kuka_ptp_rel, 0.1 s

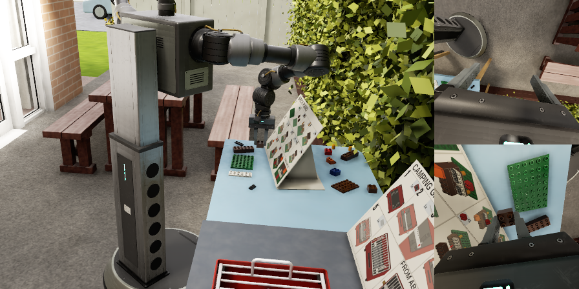R joints 84 36 -123 126 -62 -25 137, 357 -253 91, 0 0 -100, -62 79 0, 31. L joints 142 62 -125 133 -84 25 100, 369 399 397, 0 0 -100, 82 57 0, 110. Torso joints 789. Base. Camera -972 -1289 804, 66 64 -40, 71 -71 3

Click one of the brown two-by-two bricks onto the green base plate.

R: PTP_REL {A1 -1.01, A2 -1.19, A3 -0.07, A4 0.34, A5 -0.18, A6 -1.25, A7 1.54}
R: GRIP(0.2)
L: PTP_REL {A1 0.12, A2 -0.13, A3 0.14, A4 0.33, A5 0.05, A6 0.14, A7 0.45}
